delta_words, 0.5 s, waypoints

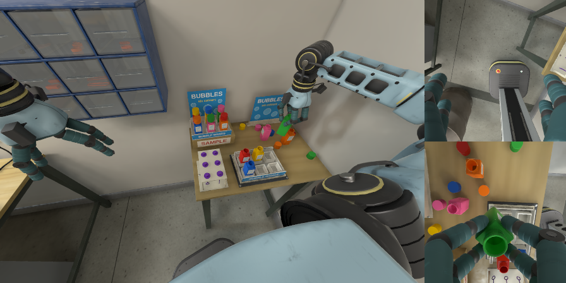R 295 360 420, 10 99 0, 23 -2 -97, 13, tips 19 -15 130, 19 14 130, -19 13 130, -19 -16 130. L -306 261 181, 0 100 0, 89 0 46, 112, tips 19 66 131, 19 -66 131, -19 -66 131, -19 66 131. Base. Camera 577, 0 76 65, 100 0 0

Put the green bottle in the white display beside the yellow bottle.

R left 28 down 29 near 33 tipnear 2 cw 42 tipright 1 close 13t499510496i500484493m500484493r500516493 L right 0 tipaway 0 B500500500
